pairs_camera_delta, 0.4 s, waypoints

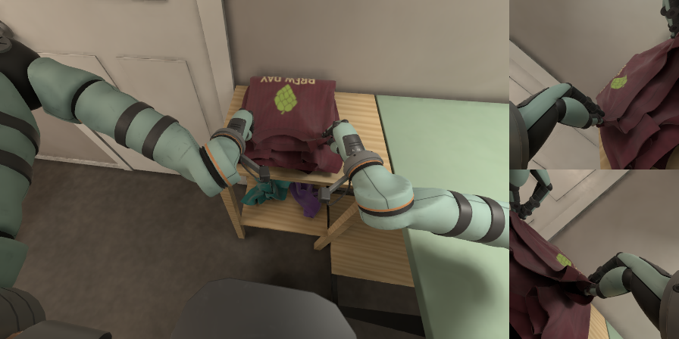R 170 -78 474, -6 -19 98, -11 -97 -20, 0, tips 11 32 106, 18 41 105, 3 40 106. L -14 -93 491, 13 2 99, -15 99 0, 0, tips 11 -34 105, 18 -40 105, 3 -40 107. Base. Camera 475, -3 -53 -85

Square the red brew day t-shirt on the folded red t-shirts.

R: position x=-2 y=+8 z=-5 rotation rx=-0.8 ry=+0.0 rz=+0.0 thumb thumb_x=+7 thumb_y=+36 thumb_z=-20 index index_x=-4 index_y=-22 index_z=-12 middle middle_x=+2 middle_y=-11 middle_z=-7 | L: position x=-2 y=+9 z=-5 rotation rx=-0.7 ry=+0.1 rz=+0.0 thumb thumb_x=+7 thumb_y=-33 thumb_z=-18 index index_x=-4 index_y=+20 index_z=-12 middle middle_x=+1 middle_y=+13 middle_z=-8
